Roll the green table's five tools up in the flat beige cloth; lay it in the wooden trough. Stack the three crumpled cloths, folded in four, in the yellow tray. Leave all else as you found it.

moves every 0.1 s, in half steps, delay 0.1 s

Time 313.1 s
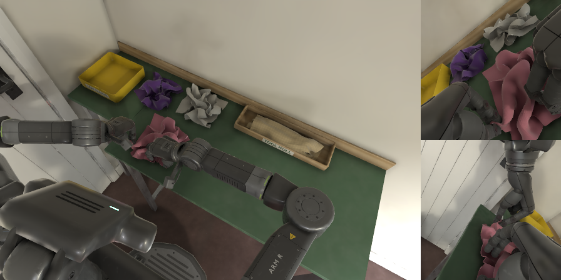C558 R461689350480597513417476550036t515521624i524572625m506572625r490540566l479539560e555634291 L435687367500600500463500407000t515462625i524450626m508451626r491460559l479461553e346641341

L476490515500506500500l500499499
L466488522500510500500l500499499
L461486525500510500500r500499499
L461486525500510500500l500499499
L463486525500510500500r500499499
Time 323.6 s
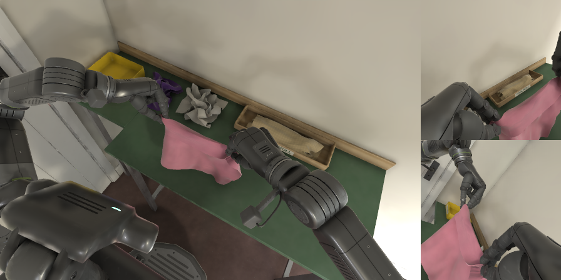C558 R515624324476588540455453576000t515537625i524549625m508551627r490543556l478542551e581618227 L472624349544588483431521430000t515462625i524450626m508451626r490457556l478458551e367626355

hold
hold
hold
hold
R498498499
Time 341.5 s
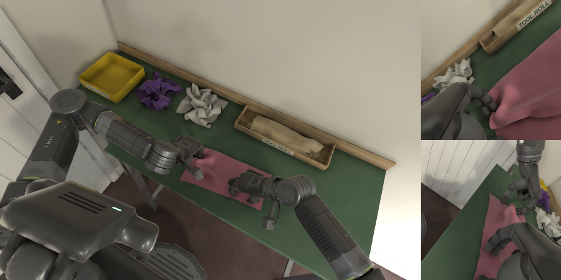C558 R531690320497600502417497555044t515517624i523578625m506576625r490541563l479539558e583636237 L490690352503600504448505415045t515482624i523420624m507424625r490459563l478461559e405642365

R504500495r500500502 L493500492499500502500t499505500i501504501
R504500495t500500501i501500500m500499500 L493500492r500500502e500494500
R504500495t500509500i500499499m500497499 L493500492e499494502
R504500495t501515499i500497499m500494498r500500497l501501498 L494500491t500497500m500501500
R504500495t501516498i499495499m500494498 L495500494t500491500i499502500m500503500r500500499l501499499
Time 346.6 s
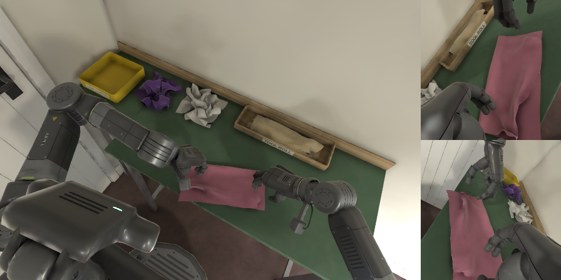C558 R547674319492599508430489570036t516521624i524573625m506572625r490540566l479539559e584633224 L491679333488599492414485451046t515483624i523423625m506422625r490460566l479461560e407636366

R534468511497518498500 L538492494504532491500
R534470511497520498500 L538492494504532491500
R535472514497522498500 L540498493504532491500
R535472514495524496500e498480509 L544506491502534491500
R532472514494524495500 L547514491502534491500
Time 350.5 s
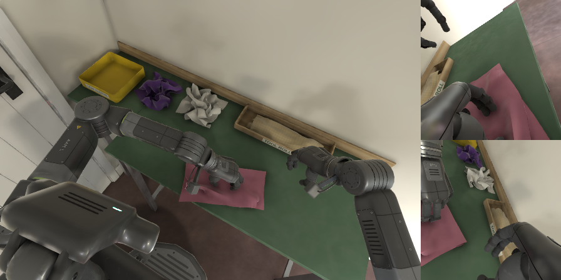C558 R566660327500600500464500593036t516521624i524573625m506572625r490540566l479539559e583626229 L516690329501600500401501510039t515480624i523426625m507427625r490460566l479461560e419647364

Lt500496500i500504500
Li500504500m500505500
Lt500496500i500504500m500505500
Lt500496500i500504500m500505500
Lt500495500i500504500m500505500
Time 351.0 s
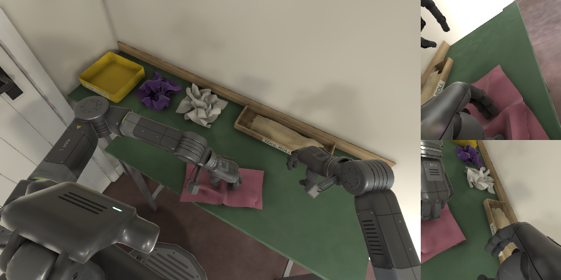C558 R566660327500600500464500593036t516521624i524573625m506572625r490540566l479539559e583626229 L516690329501600500401501510030t515478624i523432625m507433625r490460566l479461560e419647364

Lt500495500i500504500m500505500
Lt500495500i500504500m500505500
Lt500495500i500504500m500505500
Lt500494500i500504500m500505500
Lt500494500i500504500m500505500
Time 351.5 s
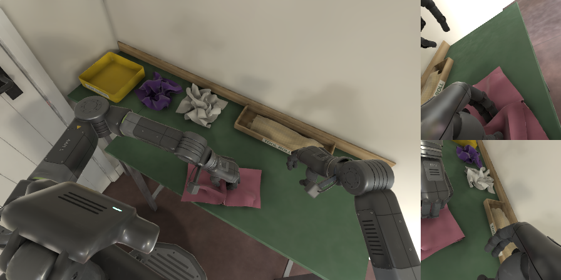C558 R566660327500600500464500593036t516521624i524573625m506572625r490540566l479539559e583626229 L516690329501600500401501510019t515473625i523438625m507440625r490460566l479461560e419647364

L497504498t500494500i500504500m500505500
Lt501493500i500504500m500505500
Lt501493499i500504500m500506500
Lt501497499i500504500m500506500
Li500504500m500506499
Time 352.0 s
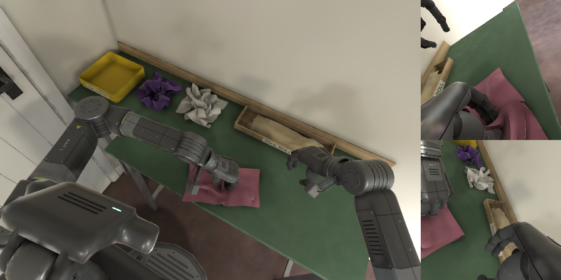C558 R566660327500600500464500593036t516521624i524573625m506572625r490540566l479539559e583626229 L516690329501600500401501510007t514467625i523444625m507447626r490460566l479461560e420647364

Li500505500m500502499
L496504499i500505500
Li500505500
Lt500497500m499501500
L496504499500500500500t501492498i499504498m499504498r500499499l500500499
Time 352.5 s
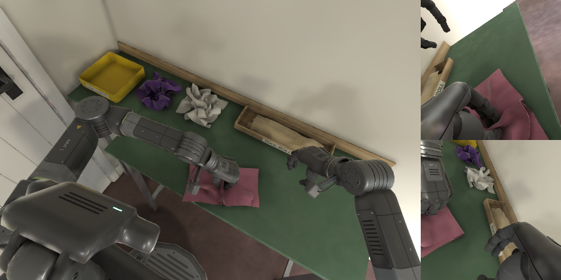C558 R566660327500600500464500593036t516521624i524573625m506572625r490540566l479539559e583626229 L516690329501600500401501510004t515468625i524449626m507449625r490460566l479461560e419647364

Lt501486496i498505497m499507497r500500497l500500497
Lt502482494i498506497m499509496l501500497
Lr500500497
Lt502483495r500500497l501499497
hold
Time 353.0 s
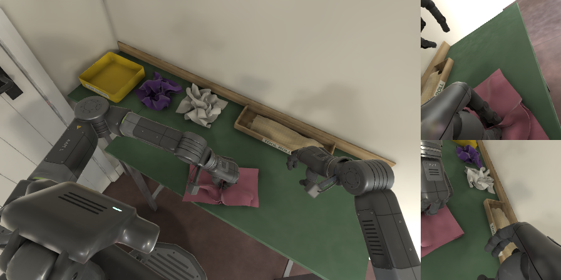C558 R566660327500600500464500593036t516521624i524573625m506572625r490540566l479539559e583626229 L516690329501600500401501510000t515467624i523452625m506451625r490460563l479461557e419647364

Li499505498r500500497
Lm499508496r500500497l500500498
L497500500l500500498
L497492500r500499497l500500498
L497482500t502482495l500499498
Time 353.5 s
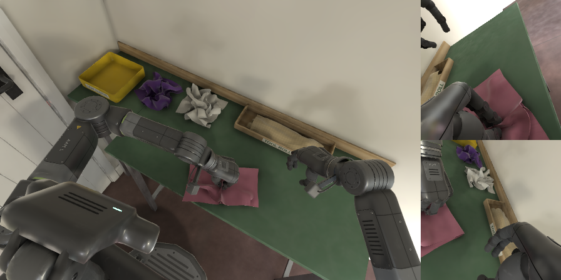C558 R567660327500600500464500593036t516521624i524573625m506572625r490540566l479539559e583626229 L516690329501600500401501510000t515467625i523453625m506451625r490460558l479460553e419647364

L494470501
L494460501m500508496r500499499
L496458502i498506498m500509496l500499499
L497460500r499499499
L497460500t501482494r499499499
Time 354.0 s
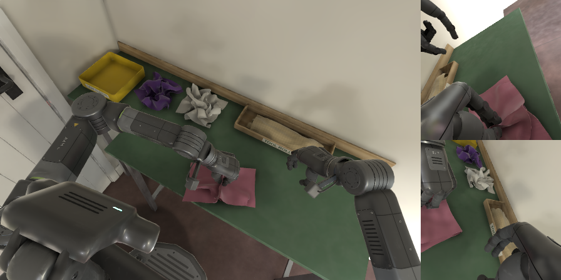C558 R566660327500600500464500593036t516521624i524573625m506572625r490540566l479539559e583626229 L516682330501600500401501510000t516466625i523452625m507451626r490459556l478459551e419643364

L496460502r499498499
L496460502
L496468502
hold
L498494499
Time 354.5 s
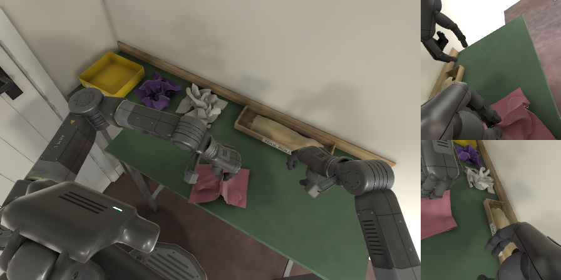C558 R566660327500600500464500593036t516521624i524573625m506572625r490540566l479539559e583626229 L515674330501600500401501510000t516466625i523452625m507451626r490457556l478458551e419639364

hold
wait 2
L496488499
L494474501
L496458502500498500500
L495448504500496500500e500466500
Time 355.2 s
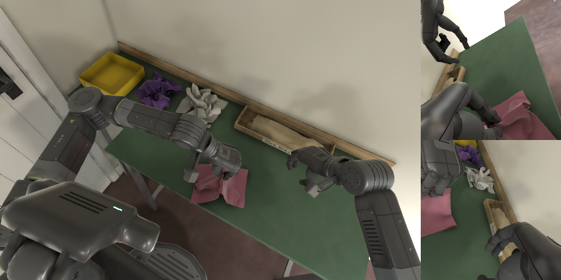C558 R566660327500600500464500593036t516521624i524573625m506572625r490540566l479539559e583626229 L515671330501600500401501510000t516466625i523452625m507451626r490457556l478458551e420637364

L495442504500496500500
L494442505500496500500
L491444506500494500500
L488450509500494500500
L483456515500490500500
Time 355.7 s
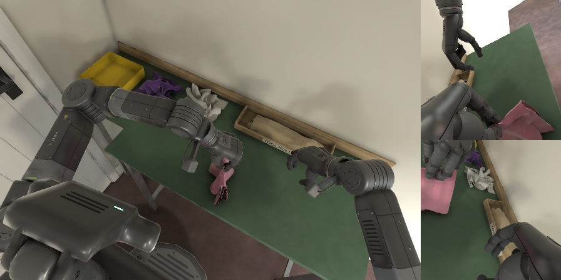C558 R567660327500600500464500593036t516521624i524573625m506572625r490540566l479539559e583626229 L514657332501600500400501506000t516466625i523452625m507451626r490457556l478458551e419628364

L476460522500488500500
L471466528500484500500
L467470533500482500500
L463476535500480500500
L462480536502480501500
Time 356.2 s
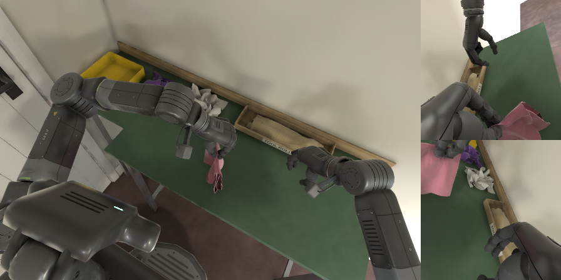C558 R566660327500600500464500593036t516521624i524573625m506572625r490540566l479539559e583626229 L509649337501600500400501495000t516466625i523452625m507451626r490457556l478458551e414625364

L462484539500480503500e462488501
L461488541499478502500e460488500
L461492541500478500500
L461494541500478500500
L463494542500480500500
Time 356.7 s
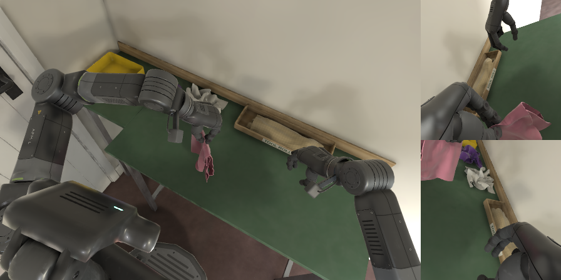C558 R566660327500600500464500593036t516521624i524573625m506572625r490540566l479539559e583626229 L499646348500600500403500475000t516466625i523452625m507451626r490457556l478458551e402623364

L462496544500480500500
L460496542502478501500
L461498541502478501500
L464496540500480500500
L466498537500482500500
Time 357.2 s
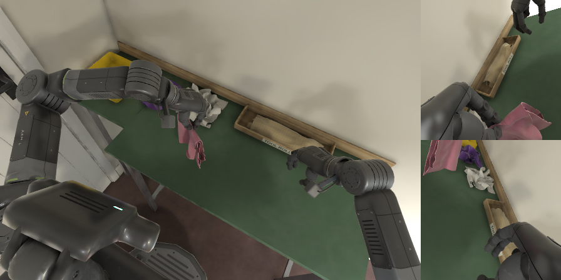C558 R566660327500600500464500593036t516521624i524573625m506572625r490540566l479539559e583626229 L490645359500600500410500457000t515466625i523452625m507451626r490457556l478458551e393623363

L474496528500486500500
L482498517500490500500
L490496507
hold
hold
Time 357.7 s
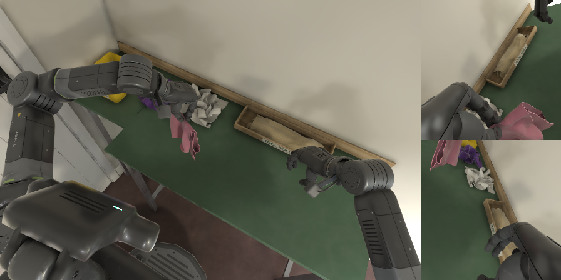C558 R566660327500600500464500593036t516521624i524573625m506572625r490540566l479539559e583626229 L485645365500600500414500449000t515466625i523452625m507451626r490457556l478458551e390624363

L498498499
hold
hold
hold
hold
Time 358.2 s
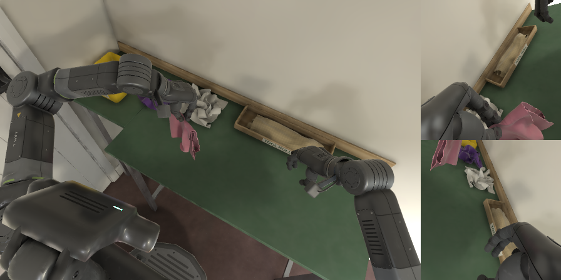C558 R566660327500600500464500593036t516521624i524573625m506572625r490540566l479539559e583626229 L485645365500600500414500449000t515466625i523452625m507451626r490457556l478458551e390624363

hold
hold
L497498500507502500500
L497498500515506504500
L497496500522510507500e502482497
L496496499528514509500
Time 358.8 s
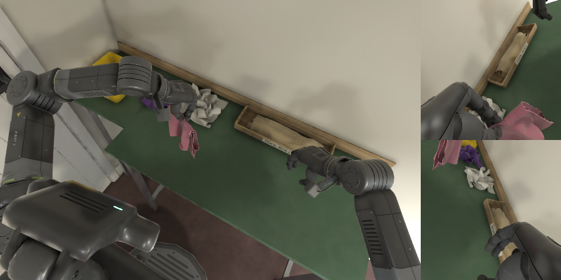C558 R566660327500600500464500593036t516521624i524573625m506572625r490540566l479539559e583626229 L485645365497600508412502453000t515466625i523452625m507451626r490457556l478458551e390622363

L494496501533516510500
L493498502533516510500
L495498504533514510500
L493498502533514510500
L494500501533514510500
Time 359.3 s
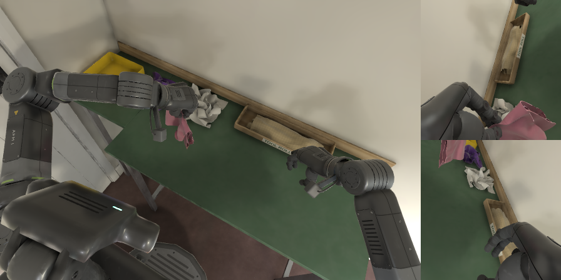C558 R566660327500600500464500593036t516521624i524573625m506572625r490540566l479539559e583626229 L483645367492593537406505466000t515466625i523452625m507451626r490457556l478458551e391619362

L494498501533514510500
L494498501530516510500
L493500502530516510500
L492500504533516510500
L492500504533514510500
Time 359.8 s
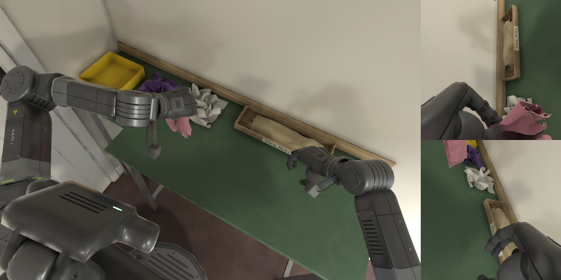C558 R566660327500600500464500593036t516521624i524573625m506572625r490540566l479539559e583626229 L482644369490578562402504480000t515466625i523452625m507451626r490457556l478458551e390618362

L493500502531514509500
L493500502527512508500
L494500501521510506500
L494498501514506505500
hold
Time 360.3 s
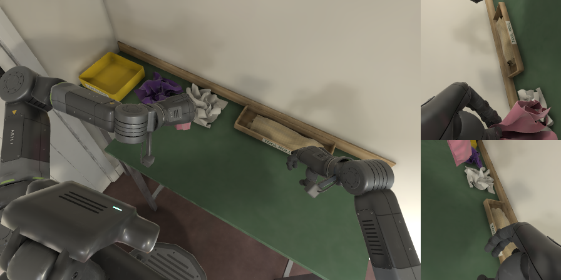C558 R566660327500600500464500593036t516521624i524573625m506572625r490540566l479539559e583626229 L481644370492563578400500490000t515466625i523452625m507451626r490457556l478458551e389619362

L497498500
L498498499501500498500
hold
hold
hold
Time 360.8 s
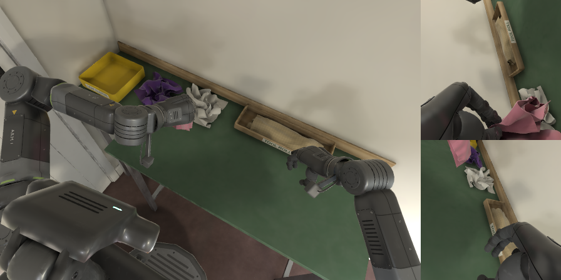C558 R566660327500600500464500593036t516521624i524573625m506572625r490540566l479539559e583626229 L481644371493562578400500490000t515466625i523452625m507451626r490457556l478458551e389619362

hold
hold
hold
hold
L495498504494498498500
L491496506488494496500
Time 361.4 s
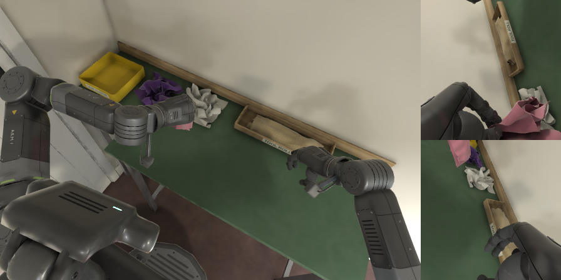C558 R566660327500600500464500593036t516521624i524573625m506572625r490540566l479539559e583626229 L481644371492563578401501490000t515466625i523452625m507451626r490457556l478458551e389619362

L486494512479490491500
L483494515473486489500
L481494518470484490500e478502496
L482494517470484490500e481500495
L482490517471484488500
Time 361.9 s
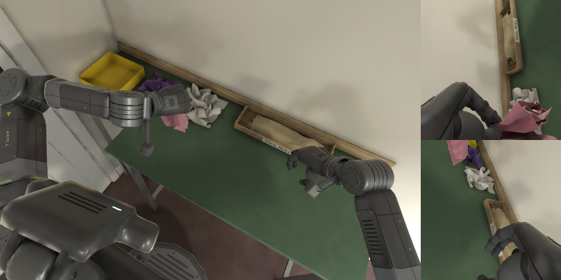C558 R566660327500600500464500593036t516521624i524573625m506572625r490540566l479539559e583626229 L478644374490579561403505478000t515466625i523452625m507451626r490457556l478458551e384620361

L481494518469484489500
L481494518470484490500
L481494518470484490500
L482494517471484488500
L482494517471484488500
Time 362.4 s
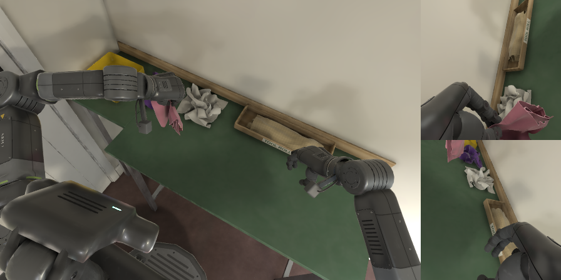C558 R566660327500600500464500593036t516521624i524573625m506572625r490540566l479539559e583626229 L474643377491592539407506464000t515466625i523452625m507451626r490457556l478458551e381621360

L481496518470486490500
L480494520469484489500
L481494518471484488500
L479496517471484488500
L481496515473486489500
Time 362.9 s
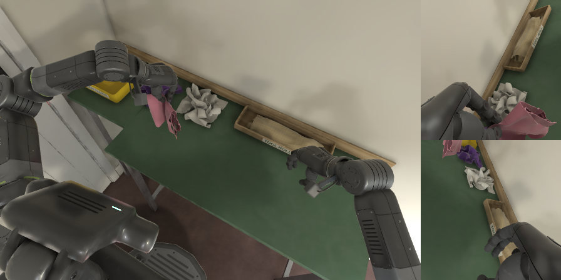C558 R566660327500600500464500593036t516521624i524573625m506572625r490540566l479539559e583626229 L470643381498599513413504450000t515466625i523452625m507451626r490457556l478458551e377624359

L483496515474486491500
L487498510480490493500
L490498507486494495500
hold
L497496500497498500500
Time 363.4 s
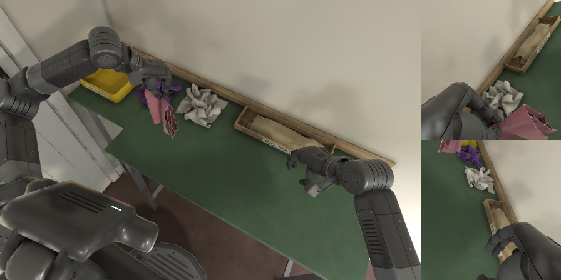C558 R566660327500600500464500593036t516521624i524573625m506572625r490540566l479539559e583626229 L467643384504600495418501442000t515466625i523452625m507451626r490457556l478458551e374626359

hold
L500498497500500500500
hold
hold
hold
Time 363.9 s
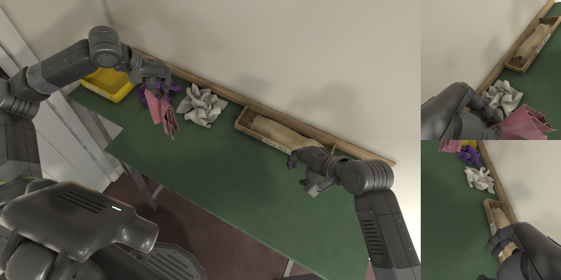C558 R566660327500600500464500593036t516521624i524573625m506572625r490540566l479539559e583626229 L467643384504600494419500442000t515466625i523452625m507451626r490457556l478458551e374626359

hold
hold
hold
hold
L488498509500498500500
L475496519500496500500e485496493
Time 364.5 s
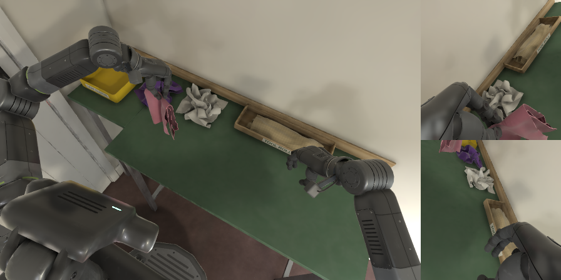C558 R566660327500600500464500593036t516521624i524573625m506572625r490540566l479539559e583626229 L467643384504600494419500442000t515466625i523452625m507451626r490457556l478458551e374626359

L457496533500494500500
L447496540502492501500
L440496545502490501500
L440496545502490501500
L440496545502490501500
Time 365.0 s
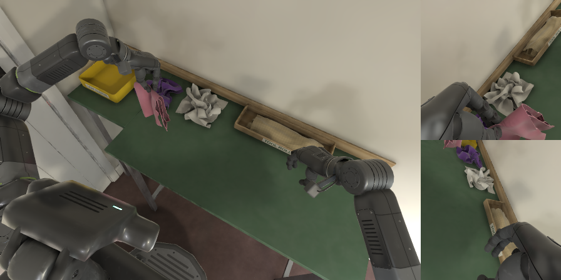C558 R566660327500600500464500593036t516521624i524573625m506572625r490540566l479539559e583626229 L455642393504600495422500437000t515466625i523452625m507451626r490457556l478458551e367627355

L440496545502492501500
L440496545502492501500
L442496546502490501500e483498489
L442496546502490501500
L443496545502490501500
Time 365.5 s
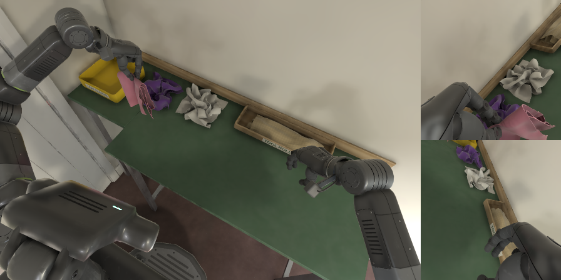C558 R566660327500600500464500593036t516521624i524573625m506572625r490540566l479539559e583625229 L440642405503600496428500431000t515466625i523452625m508451626r490457556l478458551e361628352

L442498543502490501500
L443496545502490501500
L440496545502490501500
L442498543503490502500
L440500542503490502500
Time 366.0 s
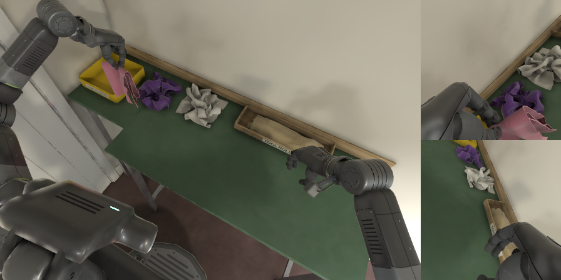C558 R566660327500600500464500593036t516521624i524573625m506572625r490540566l479539559e583625229 L426642417503600497434500425000t515466625i523452625m508451626r490457556l478458551e359629351

L440500542502490501500
L441502541502490501500
L441502541503488502500e497496498
L441502541503488502500e498494499
L441502541502490501500e505494504
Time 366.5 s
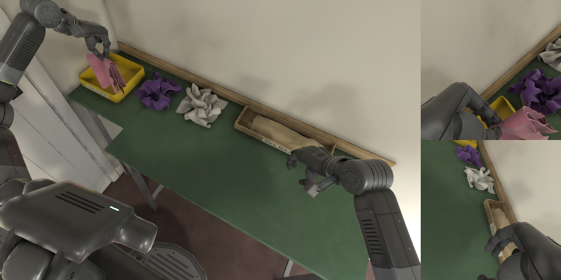C558 R566660327500600500464500593036t516521624i524573625m506572625r490540566l479539559e583626229 L410643428501600499441500419000t515466625i523452625m508451626r490457556l478458551e358629350

L445508539500490503500e506498502
L452514534500490503500
L462526526502492501500
L473534519502494501500
L484532511502496501500
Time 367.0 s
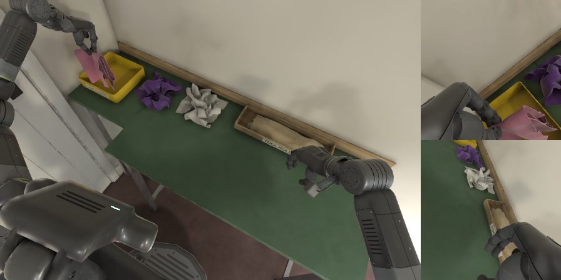C558 R566660327500600500464500593036t516521624i524573625m506572625r490540566l479539559e583626229 L398647437501600499448500415000t515466625i523452625m508451626r490457556l478458551e359630351

L492524504
L498512499
hold
hold
hold
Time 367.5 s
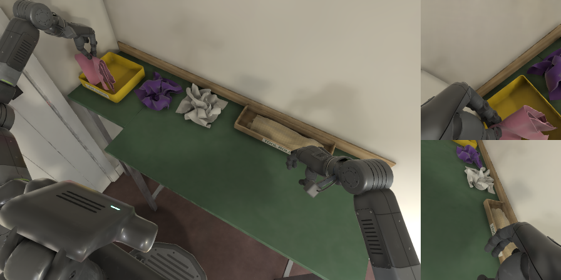C558 R566660327500600500464500593036t516521624i524573625m506572625r490540566l479539559e583626229 L397652438500600500449500414000t515466625i523452625m508451626r490457556l478458551e358631350

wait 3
L502494497
hold
hold
L500498497500498500500
hold
hold
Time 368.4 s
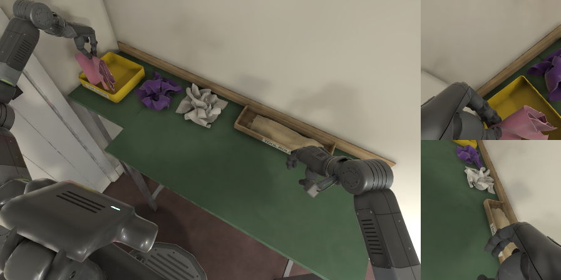C558 R566660327500600500464500593036t516521624i524573625m506572625r490540566l479539559e583626229 L397652438500600500449500414000t515466625i523452625m508451626r490457556l478458551e358631350

hold
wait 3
L501502498
L502510501
L502522504
L501528508
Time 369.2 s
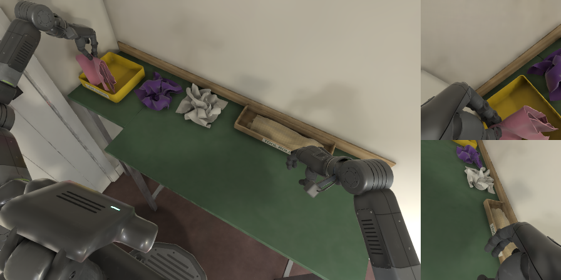C558 R566660327500600500464500593036t516521624i524573625m506572625r490540566l479539559e583626229 L397654439500600500449500414000t515466625i523452625m508451626r490457556l478458551e358631350

L504530511
L507528513
L509528514
L511526516
L512526517
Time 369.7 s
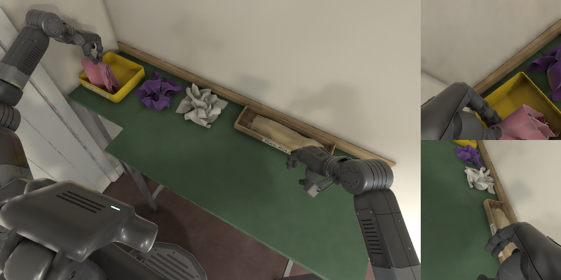C558 R566660327500600500464500593036t516521624i524573625m506572625r490540566l479539559e583626229 L398662442500600500449500414000t515466625i523452625m508451626r490457556l478458551e359634352

L511524519
L512526517
L512524517
L512524517
L511524519
